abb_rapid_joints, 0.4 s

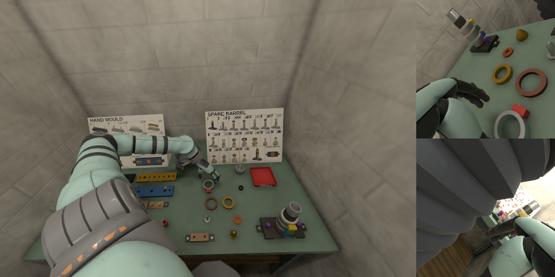R joints -48 20 -5 132 89 -59 -66, 154 -174 13, 24 27 -93, 51 78 36, 81, tips 13 -10 103, 18 89 104, 3 90 105. L joints 8 82 -30 104 125 -51 -50, 356 369 64, -1 -1 -100, -43 90 0, 66, tips 13 0 104, 20 -78 105, 5 -79 105. Torso joints 297. Base. Head 45 36. Camera 90 63 637, 53 57 -63, 70 -71 -5
T_ROB_R: MoveAbsJ [-48.0,19.8,-5.0,132.0,89.1,-59.1,-65.7], vmax, fine, tool0;
T_ROB_R: g_MoveTo 80.6;
T_ROB_R: Set_thumb [12.7,-10.4,103.3];
T_ROB_R: Set_index [17.8,89.0,104.3];
T_ROB_R: Set_middle [3.4,89.6,105.3];
T_ROB_L: MoveAbsJ [8.4,82.0,-30.3,104.3,124.5,-51.3,-50.2], vmax, fine, tool0;
T_ROB_L: g_MoveTo 65.6;
T_ROB_L: Set_thumb [13.0,-0.2,104.4];
T_ROB_L: Set_index [20.3,-78.2,105.4];
T_ROB_L: Set_middle [5.3,-78.5,105.0];
Set_torso [296.6];
Set_base [0.0,0.0,0.0];
Set_head [44.9,36.0];

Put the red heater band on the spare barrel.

T_ROB_R: Set_thumb [12.6,-10.3,103.3];
T_ROB_L: MoveAbsJ [8.6,81.3,-30.6,103.9,124.0,-51.3,-50.2], vmax, fine, tool0;
T_ROB_L: g_MoveTo 65.9;
T_ROB_L: Set_thumb [13.1,0.0,104.4];
T_ROB_L: Set_index [20.3,-78.4,105.4];
T_ROB_L: Set_middle [5.2,-78.7,105.0];
Set_head [44.8,36.0];
